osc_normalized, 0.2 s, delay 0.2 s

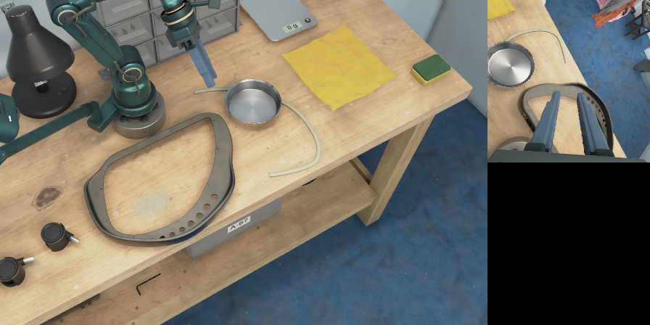R 210 35 255, 55 -9 -83, 40 -84 36, 26. Camera 662 -642 1194, -25 47 -84, 86 51 4

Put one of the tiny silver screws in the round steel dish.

[0.039, 0.012, -0.073, 0.167, 0.080, -0.428, 0.45]
